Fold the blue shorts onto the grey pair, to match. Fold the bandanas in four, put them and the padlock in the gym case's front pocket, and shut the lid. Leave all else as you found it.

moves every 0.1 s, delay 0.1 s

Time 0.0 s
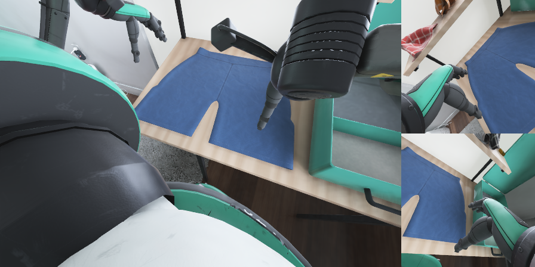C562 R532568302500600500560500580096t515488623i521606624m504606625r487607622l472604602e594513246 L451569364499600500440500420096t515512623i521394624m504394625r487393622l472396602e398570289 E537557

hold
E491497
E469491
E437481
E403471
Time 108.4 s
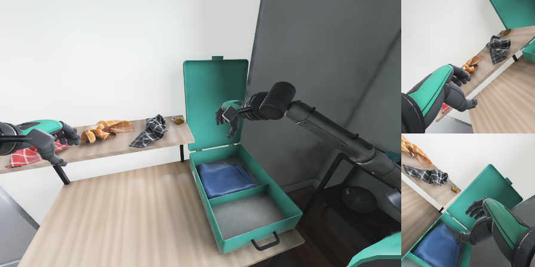C531 R520562364491594533459466585049t515515624i521579625m504579625r487579622l472582610e605560290 L407563332491594533508534406049t515485624i521421625m504421625r487421622l472419609e374553224 E483530

B500500500
B500502500
B500504500
B500505500
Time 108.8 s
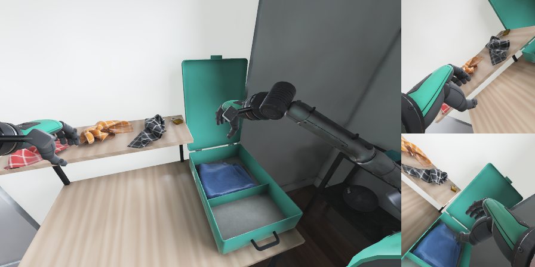C532 R520563363490594533459466585049t515515624i521579625m504579625r487579622l472582610e602560289 L407562331490594533508534406049t515485624i521421625m504421625r487421622l472419609e371553223 E483530

B500506500
B500506500
B500506500
B500507500
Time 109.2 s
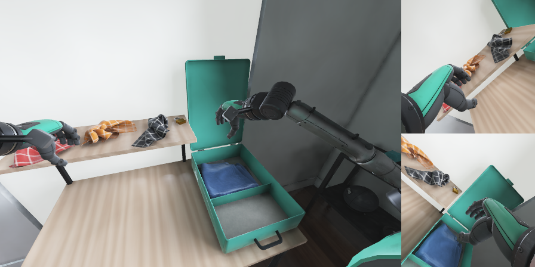C531 R520563363490594533459466585049t515515624i521579625m504579625r487579622l472582610e603560289 L407563332491594533508534406049t515485624i521421625m504421625r487421622l472419609e373553223 E483530

B501509500
B501511501
B499514503
B496517507
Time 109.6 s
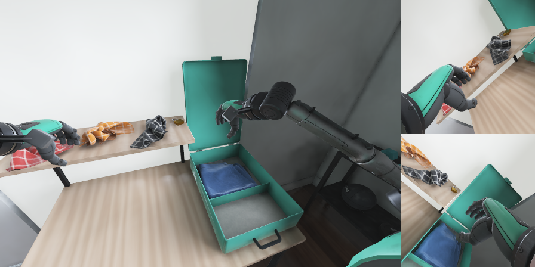C531 R519562364490594533459465584049t515515624i521579625m504579625r487579622l472582610e601560290 L407562332490594534508534406049t515485624i521421625m504421625r487421622l472419609e370553223 E483530

B491520513
B485522521
B478526530
B472529535
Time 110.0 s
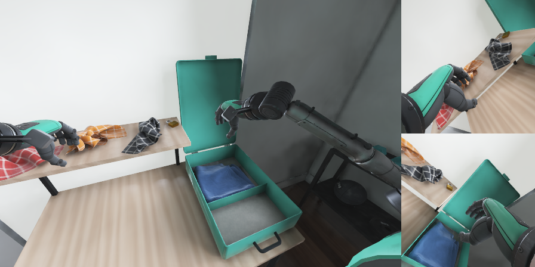C532 R520563363490594533459466585049t515515624i521579625m504579625r487579622l472582610e603560288 L407563331491594533508534406049t515485624i521421625m504421625r487421622l472419609e372553221 E483530

B467533541
B464535544
B459538550
B455542556
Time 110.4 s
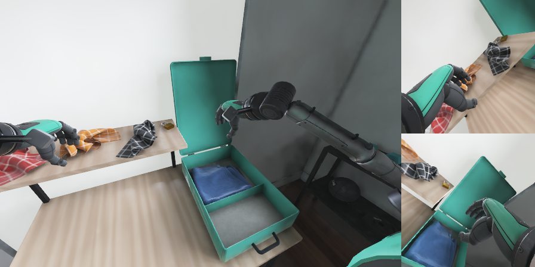C531 R520563363490594533459466585049t515515624i521579625m504579625r487579622l472582610e602560289 L407563331491594533508534406049t515485624i521421625m504421625r487421622l472419609e372553223 E483530

B500492502
B500485506
hold
hold
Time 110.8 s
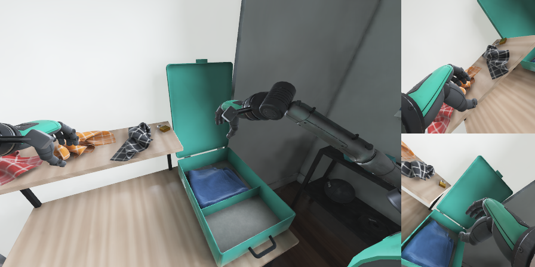C532 R520563363490594533459466585049t515515624i521579625m504579625r487579622l472582610e603560288 L407563331491594533508534406049t515485624i521421625m504421625r487421622l472419609e372553224 E483530

R492488482
hold
hold
hold
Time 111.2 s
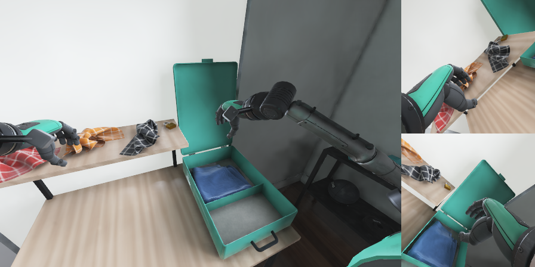C531 R520561364491593534459465584049t515515624i521579625m504579625r487579622l472582610e605560293 L407562332491593534509535407049t515485624i521421625m504421625r487421622l472419609e374553227 E483530

hold
hold
hold
hold
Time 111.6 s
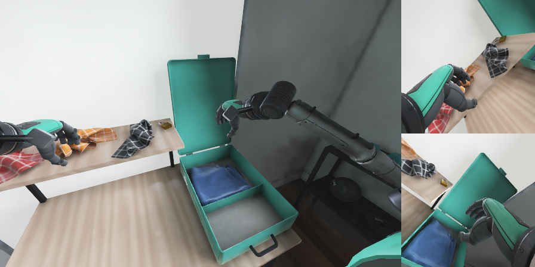C532 R520563363490594533459466585049t515515624i521579625m504579625r487579622l472582610e602560288 L407563331490594533508534406049t515485624i521421625m504421625r487421622l472419609e371553222 E483530

B500500500
hold
hold
hold
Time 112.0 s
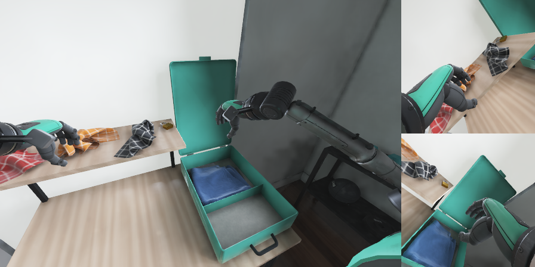C531 R520563363490594533459466585049t515515624i521579625m504579625r487579622l472582610e603560289 L407563331491594533508534406049t515485624i521421625m504421625r487421622l472419609e372553223 E483530

hold
E508500
E532501
E565503
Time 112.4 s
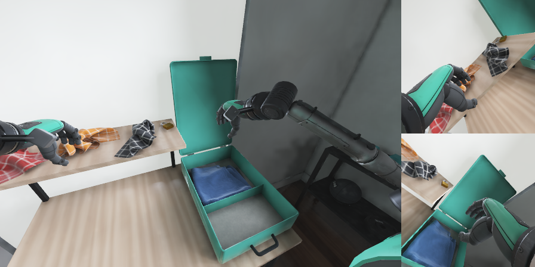C531 R522562363491594533460466585049t515515624i521579625m504579625r487579622l472582610e604560288 L409563333491594533507534406049t515485624i521421625m504421625r487421622l472419609e372553225 E484530

E597505
E615506
E615505
E595504
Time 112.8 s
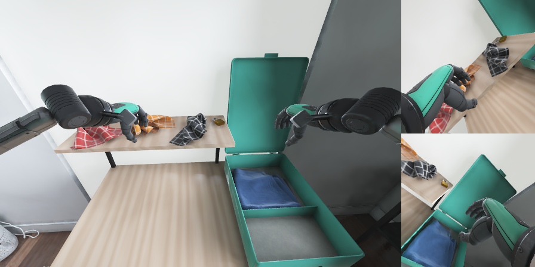C533 R571562344504594534495466594049t515515624i521579625m504579625r487579622l472582610e618560243 L455562358504594534471534410049t515485624i521421625m504421625r487421622l472419609e380553271 E506531

E561503
hold
hold
hold
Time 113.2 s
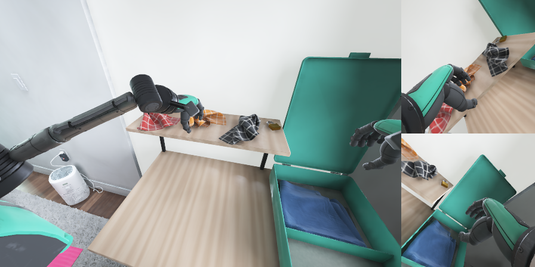C533 R599562320513594532520466592049t515515624i521579625m504579625r487579622l472582610e619559210 L491562365513594532449534421049t515485624i521421625m504421625r487421622l472419609e396552301 E521532

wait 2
R500500500
E500502
E502518
E505548
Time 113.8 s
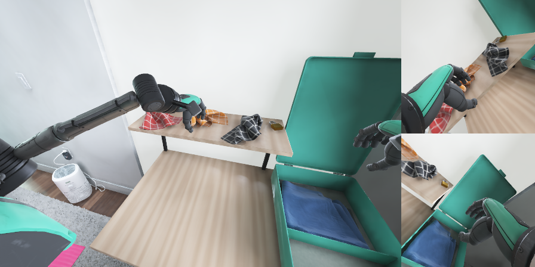C533 R600562319513594532521466592049t515515624i521579625m504579625r487579622l472582610e618559209 L492562365513594532448534422049t515485624i521421625m504421625r487421622l472419609e397552302 E522532

E510582
E513608
E514615
E512602
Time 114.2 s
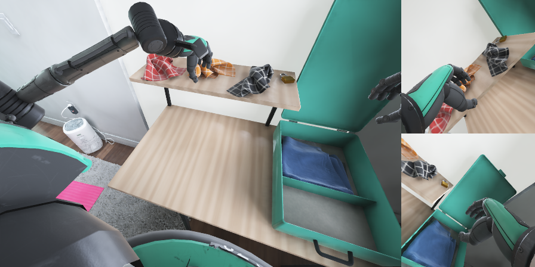C552 R604555319514594531524466591049t515515624i521579625m504579625r487579622l472582610e618552209 L497555369515594531445534423049t515485624i521421625m504421625r487421622l472419609e400545309 E524551

E508571
hold
hold
hold
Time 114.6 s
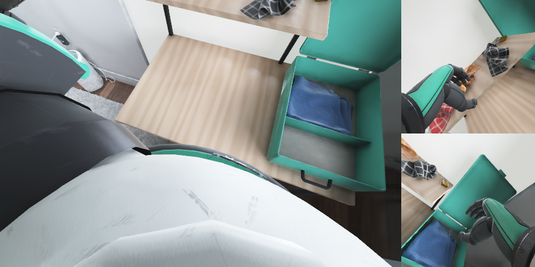C569 R606550321515594531527466590049t515515624i521579625m504579625r487579622l472582610e617547210 L501550374516594531443534425049t515485624i521421625m504421625r487421622l472419609e402540317 E526568

hold
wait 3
B497497506
B493489519
B488482531
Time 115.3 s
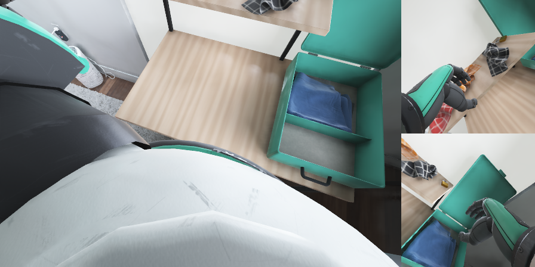C570 R607550321515594531527466590049t515515624i521579625m504579625r487579622l472582610e617547210 L502550374516594531443534425049t515485624i521421625m504421625r487421622l472419609e402540317 E526569

B488482532
B492489520
hold
hold
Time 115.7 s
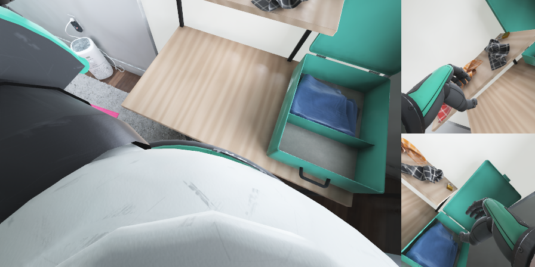C570 R606550322515594531527466590049t515515624i521579625m504579625r487579622l472582610e616547212 L502549374516594531443534426049t515485624i521421625m504421625r487421622l472419609e402540320 E526569

hold
hold
hold
hold
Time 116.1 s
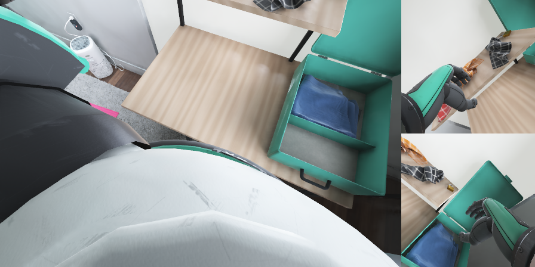C570 R607550321515594530527466590049t515515624i521579625m504579625r487579622l472582610e618547209 L502550374516594530443534425049t515485624i521421625m504421625r487421622l472419609e403540316 E526569

hold
hold
hold
E497496
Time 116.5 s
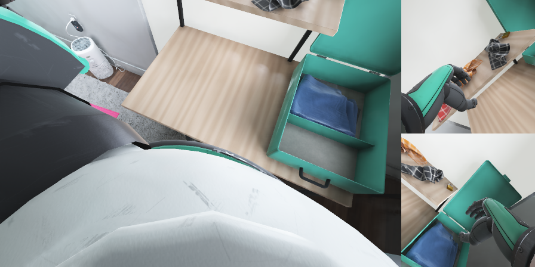C570 R607550321515594531527466590049t515515624i521579625m504579625r487579622l472582610e617547211 L502550374516594531443534425049t515485624i521421625m504421625r487421622l472419609e402540318 E526569

E485476
E465445
E445413
E434396
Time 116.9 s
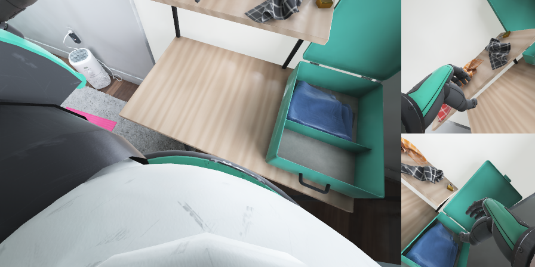C566 R602551325514594532522466591049t515515624i521579625m504579625r487579622l472582610e618548215 L495551373514594532447534423049t515485624i521421625m504421625r487421622l472419609e398541312 E523564

E437400
E454426
hold
hold
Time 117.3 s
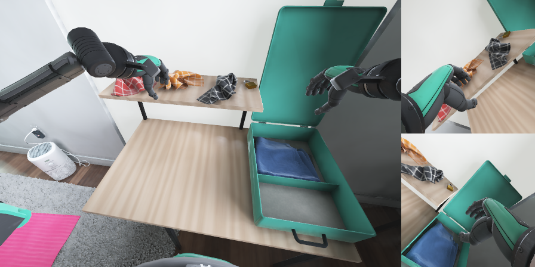C543 R576558342505594534499466594049t515515624i521579625m504579625r487579622l472582610e619556239 L460558361506594534468534412049t515485624i521421625m504421625r487421622l472419609e382549278 E508541

hold
hold
hold
hold
hold
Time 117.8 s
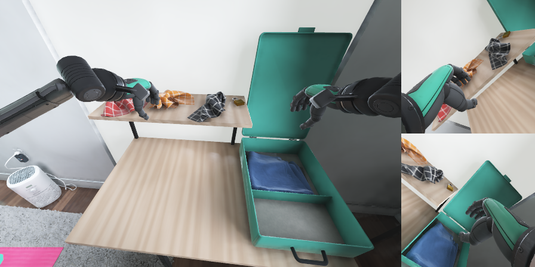C539 R572560345504594534495466594049t515515624i521579625m504579625r487579622l472582610e619557243 L455560359504594534471534411049t515485624i521421625m504421625r487421622l472419609e380550273 E506537

R499499501 L501499500
R496499504 L503499502
R490499511499500500500 L506500505499499500500
R484499518497501500500m500499500 L510500509497498500500
R477498526496501501500 L514500513496498500500
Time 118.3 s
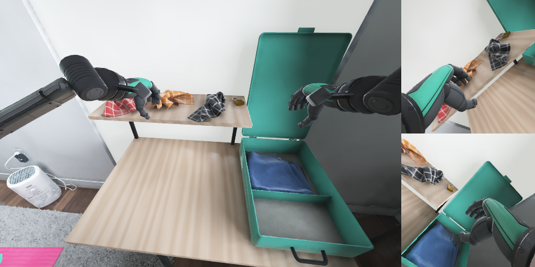C539 R570559347504594534496466594049t515515624i521579625m504579625r487579622l472582610e617559247 L457560360504594534471534410049t515485624i521421625m504421625r487421622l472419609e382551275 E506537

R471498531496501501500t500501500r500499500l500499500 L518500516496498500500
R467498535496501500500i500499500 L521499518496498500500
R466497536496502500500i500500501 L522499518496497500500
R466496536496502501500t500505500i500498500m500499500 L522499517496497501500
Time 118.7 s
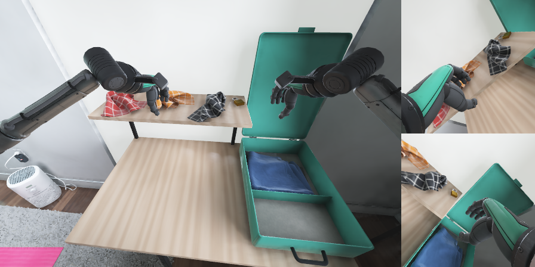C539 R559559359503596528498472596048t515515624i521579625m504578625r487579622l472581610e606562265 L464560366504596528474528408049t515485624i521421625m504421625r487421622l472419609e391554285 E506537

R466497536496502501500t500501500i500499500m500499500r500499500l500499500 L522500517496497501500
R466498536496502501500t500504500i500497500m500498500 L522500517495497500500
R466500536495502501500t500499500i500499500m500499500r500498500l500499500 L522502518495497500500
R467506535494503501500i500499500m500499500l500499500 L521506519494498500500
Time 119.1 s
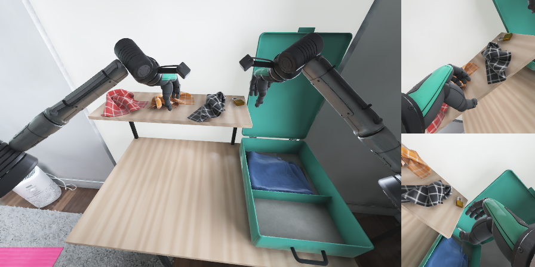C539 R545558374503598521501479598044t515518624i521577625m504577625r487578622l472580610e589558282 L473560373502598521478521405049t515485624i521421625m504421625r487421622l472419609e403554295 E506537

R469511534493504501500t500499500i500499500r500498500l500498500 L521511519493499501500
R471517531492504501500t500505500i500497500m500499500 L520515519492499501500
R473520528492504502500t500502500i500498500m500498500r500498500 L518518519491499501500
R478520523493505502500t500504500i500498500l500499500 L515517516492500501500
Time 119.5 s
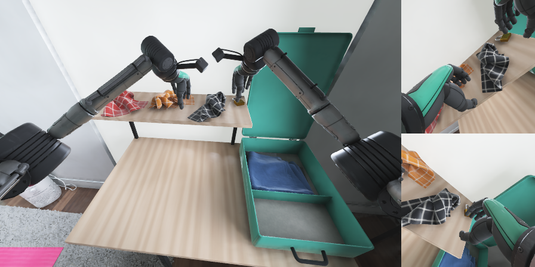C539 R532562387502600509505491599042t515518624i521575626m504576625r487576622l472578609e571551292 L482564380501599510480510403049t515485624i521421625m504421625r487421622l472419609e416553302 E506537

R483517517495504501500t500499500i500501500 L511514512494500501500
R490511510497502500500 L507508507
R495506505499501500500i500501500 L504504503499500500500
L501501501
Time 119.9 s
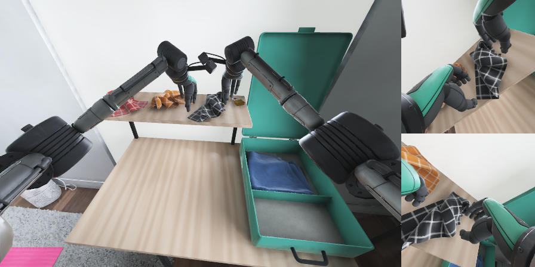C539 R525569395500600500510500599040t515520624i521575626m504574625r487575622l472577609e556544296 L487571385500600500480500402049t515485624i521421625m504421625r487421622l472419609e425552305 E506537

L500500500
hold
hold
hold
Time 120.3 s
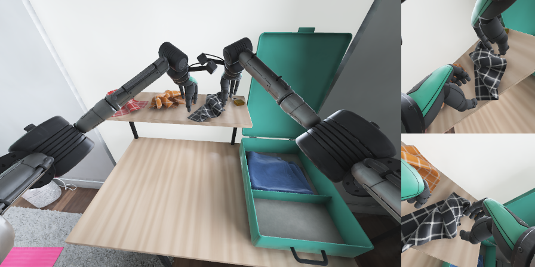C539 R524570395500600500511500599040t515519624i521575626m504574625r487575622l472577609e555544296 L487571386500600500480500402049t515485624i521421625m504421625r487421622l472419609e425552305 E506537

hold
R500500500i500499500l500499500 L500501500
R500502501t500502500i500497500m500498500r500498500l500498500 L501502500t500498500i500502500m500502500r500502500l500502500
R499505502t500505500m500499500l500497500 L501505499t500495500m500501500
R499508503t500502500m500498500r500498500l500499500 L502508499t500498500m500502500
R499511503499501501500t500503500i500498500r500497500l501497500 L502511500t500496500i500502500r500503500l500502500
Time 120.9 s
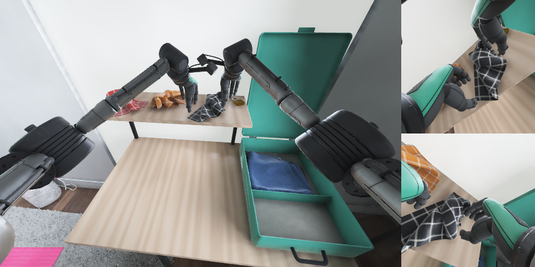C539 R524571396500600500511500599037t515521624i521572626m504573625r487573622l472576609e554544296 L487572386500600500480500402046t515484625i521422625m504422625r487422622l472420609e425552305 E506537

R499512503t500509498i500494499m500497499 L502511500t501490498i499506499m500504499r500503500l500503500
R500512502t500501500i500499500m500499500 L501511500t500499500i499500500m500501500
R500512501t500505499i500497499m500498500r500495500l500494500 L501510499t500495499i500503500m500502500r500502500
R500512500t500496501i500501501r501500500l500499500 L500509499t500503501i500500501e497501499
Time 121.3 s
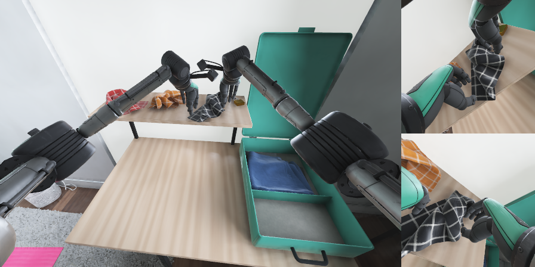C539 R524576397499600499512501599027t515527623i521568625m504571625r487571622l473573609e553545296 L488577386500600500480500402036t515477624i521426625m504425625r487425622l472423609e425554305 E506537

R500511500i500501500r500501500l500501500 L500508499t500499500i500501500m500501500
R501507499 L500505500t500503500m500501500
R500503499 L500503500t500502500
R500501500
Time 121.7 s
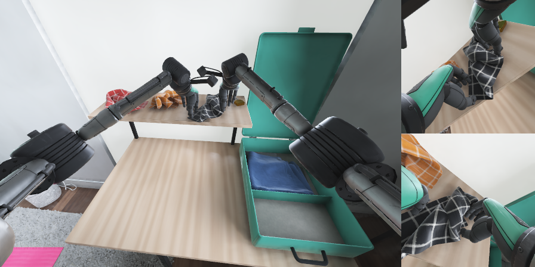C539 R524580397499600499512501599031t515524624i521569625m504570625r487570622l473572610e553547295 L488580386500600500480500402037t515478624i521427625m504426625r487426622l472423609e425555304 E506537

hold
hold
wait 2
L500500500
R500501500 L500502500
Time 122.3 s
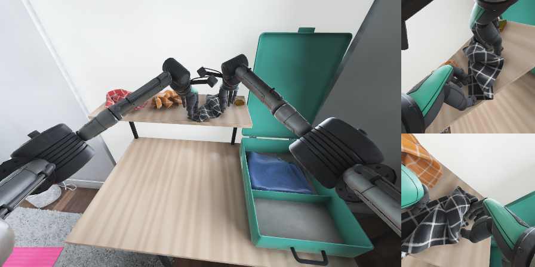C539 R524581397499600500512501599031t515524624i521570625m504570625r487570622l473572610e553547295 L488580386500600500480500402038t515480624i521426625m504426625r487426622l472423609e425555304 E506537

R500502500 L500503499
R500503499 L500503499
R500503499 L500503500
R500503500
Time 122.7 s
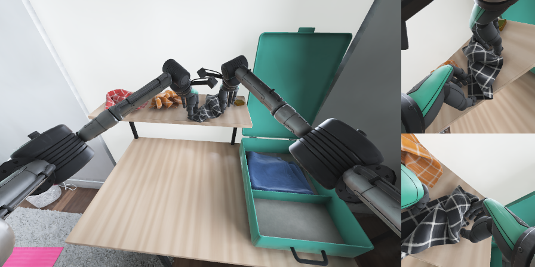C539 R524581397499600500512501599031t515524624i521570625m504570625r487570622l473572610e553548295 L488581386500600500480500402038t515479624i521426625m504426625r487426622l472423609e424556304 E506537

R500503500
R500504500 L500504500
Rt500501500r500496500l500496500 Lr500503500l501504500
Rt501509499i500497500m500498500r500495500l500495500 Lt501490499i500504500m500503500r500505500l501505500
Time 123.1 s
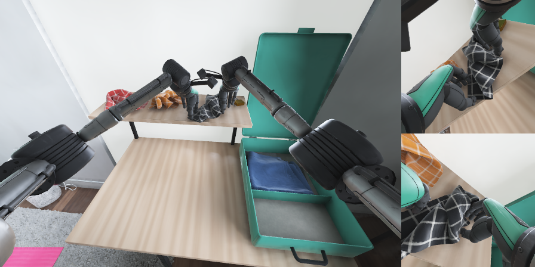C539 R524582397499600500512500599031t515524624i521570625m504570625r487570622l473572610e553548296 L488581386500600500480500402038t515479624i521426625m504426625r487426622l472424609e425556304 E506537

Rt501516496i500492498m500496499 Lt502480496i500510499m500505499
Rt502521494i499490498m500495499 Lt503472492i500514497m500508498r500503500l500503500
Rt502520493i499488497m500494498r500497500l500497500 Lt502476492i500514497m500508498r500504500l500504500
Rt501511496m500495499r500497500 Lt501489496m500507499r500505500l500506500
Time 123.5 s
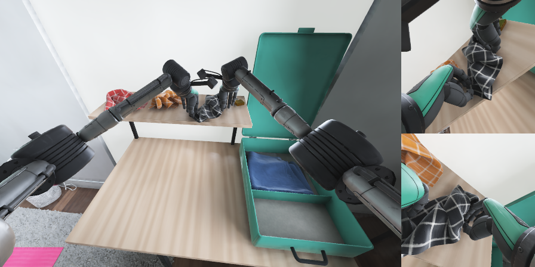C539 R524582397499600500512500599007t516542620i521561623m504566624r487565622l473567610e553548295 L488582386500600500480500402007t517457619i521437623m504433624r487431622l473429609e424556304 E506537

R500503499t500503500i500497500r500496500l500496500 Lt499502502i500502500r500505500l500506500
Rt499499501i500498500m500499501 L500503499t499506503i500501501m500501501r500505500l500505500
Rt499495502i500500501r500497500l500497500 Lt499508504i500500501r500504500l500504500
Rt499494503m500500501r500497500l500497500 Lt499508503i500498501r500504500l500503500
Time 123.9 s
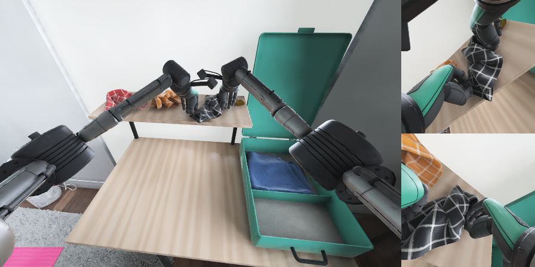C539 R524582397499600500512500599001t516545620i520560624m504562624r487561622l473563610e553548296 L488582386500600501480501402002t516456620i521440623m504438624r487438622l473436609e424556304 E506537

R500504500t499493503i501501501 Lt499507503m500500501
Rt500494502i501502501 L500504500t499505502i500497501l500502500
Rt500496501m500501501 Lt500505502l500501500
Rt500495501i500503501r500502500l500502500 Lt500506502i500497502m500499501r500497500l500498500
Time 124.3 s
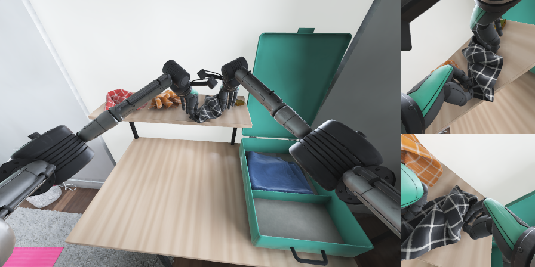C539 R524582397499600500512500599008t516538622i521559624m504562624r487559622l473561610e553548296 L488581386500600501480501402009t516462622i521439624m504437625r487441622l473439609e424556304 E506537

Rt499496502m500502501r500501500l500501500 Lt500505502i500496502r500498500
Rt500501500i500501500m500501500r500499500l500499500 Lt500500501i500498500m500501500r500501500l500501500
Rt501507498i500498500m500499500 L500504501t500497500i501500500
R500504501t501510497i500495499m500497499 Lt500499500r500503500
Rt502516494i500491498m500495499 Lt500495498i500503499m500502499l500501500
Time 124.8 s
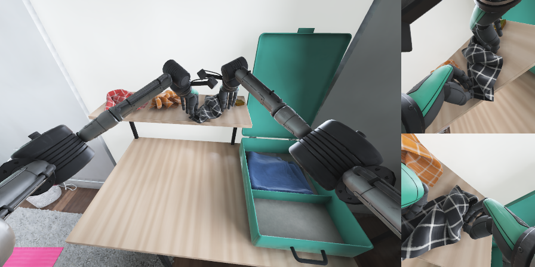C539 R524582398499600500512500599006t516540622i521560624m504562624r487558622l473560610e553548296 L488581386500600501480501402009t515462623i521438625m504438625r487441622l472439609e424556305 E506537

Rt502517492i500489496m500495498r500499500l500499500 Lt501490496i499505499m500504499l500501500
Rt502517492i499489496m500495498 Lt502482493i499509497m500506498
Rt502517492i499488496r500498500l500498500 Lt502481491i499510497m500506498
Rm500498500 L499504500t502483492i500510497r500501500l500501500
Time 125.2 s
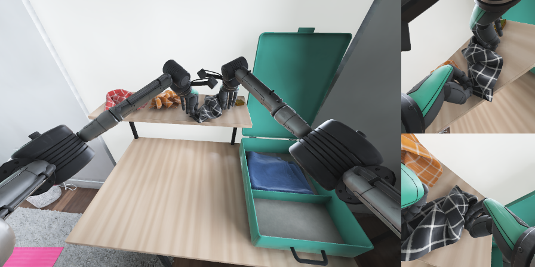C539 R524582397499600500512500599000t516546620i521558624m504556622r487557622l472559610e553548296 L488581386500600501480501402000t516455621i521441624m504442624r487442622l472440609e424556304 E506537

R500504500t502517492i499487495m500498500 Lt502483491i500511496m500504498
Rt502517492i499486495m500498500r500498500l500498500 L499504501499499500500t503483492i500512496m500504499r500502500l500501500
Rm500498500 Ll500501500
Rt503518492i500485495m500498500 Ll500501500
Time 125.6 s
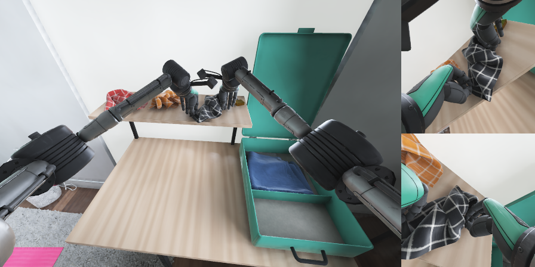C539 R524582397499600500512500599000t516547621i520559625m504554622r487555622l472557610e553548296 L488581386500600501481501402000t516452620i522441624m504445623r487444622l472441609e424556304 E506537

Rt503518491r500499500l500499500 Lt502484492i499514495m501504499r500501500l500502500
Ri499484494m500498499r500499500 Lt502483492r500501500
Rt503518491m500497499r500498500l500498500
L500505500i498514495m500504498r500501500
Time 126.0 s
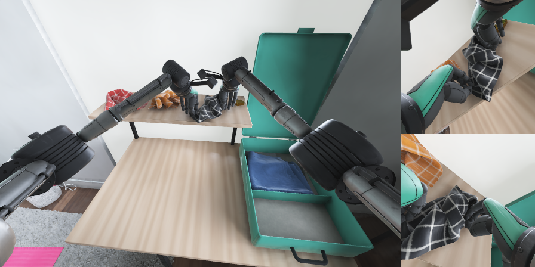C539 R524582398499600500512500599000t515548621i521558625m504553623r487554622l472556610e553548296 L488581386500600501481501402000t516452620i522441625m505445624r487445622l472443609e424556304 E506537

Lr500501500l500501500
Rt504518491i500483494
L500505501t503483491r500501500
hold
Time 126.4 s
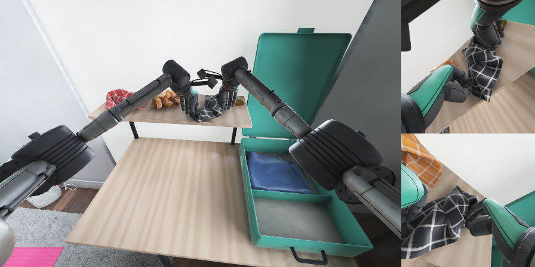C539 R524582398499600500512500599000t515548621i521558625m504552623r487552622l472554610e553548296 L488581386500600501481501402000t515452621i521441625m504445623r487446622l472444609e424556305 E506537

Rt503519490m501497499r500499500
Rl500499500
hold
R499504500 L499504501
R499502500 L499502500
R499498499500500500500t503518491 L498498500500500500500
R499492498501499499500 L497492500
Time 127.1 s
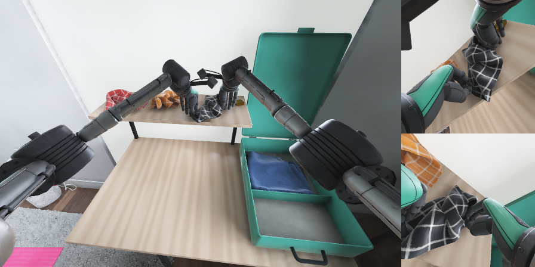C539 R524581397499600500512500599000t515549621i522558626m505552623r487551622l472553610e553548296 L488581386500600500481500402000t515452621i521441625m504445623r487447622l472444609e424556304 E506537

R500484497 L497485498501500500500i499515494m500505498
R500479496502500500500i498483493 L497479496502501500500
R500477494502500500500 L496477496502501500500
R500477492502500499500 L495477495502500500500
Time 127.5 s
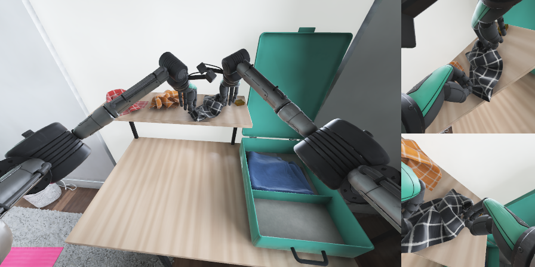C539 R524575396500600503511497599000t515549621i523558626m505552623r487551622l472553610e555548295 L486575385501600502480502402000t515452621i521441625m504446623r487447622l472444609e423554304 E506537

R499477488502499499500 L494479493502500500500
R498479483503499499500 L492480490503500500500
R497481477503499500500 L491480486503500500500
R497481472502498500500 L490480484503500500500
